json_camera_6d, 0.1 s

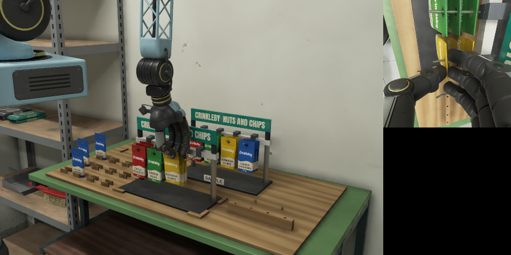R -57 75 1310, 18 86 48, 59 -48 65, 0, tips 0 -12 176, 30 8 177, 0 9 179, -30 5 177. Camera 614, 0 -96 -26
{"arm": {"position": [-0.057, 0.075, 1.310], "rotation": [-0.787, -0.163, 0.595, 0.589, -0.483, 0.648], "gripper": 0.000, "thumb": [0.000, -0.012, 0.176], "index": [0.030, 0.008, 0.177], "middle": [0.000, 0.009, 0.179], "ring": [-0.030, 0.005, 0.177]}}

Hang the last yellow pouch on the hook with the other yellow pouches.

{"arm": {"position": [-0.057, 0.074, 1.311], "rotation": [-0.787, -0.163, 0.594, 0.589, -0.483, 0.648], "gripper": 0.000, "thumb": [0.000, -0.013, 0.176], "index": [0.030, 0.007, 0.177], "middle": [0.000, 0.010, 0.179], "ring": [-0.030, 0.005, 0.177]}}
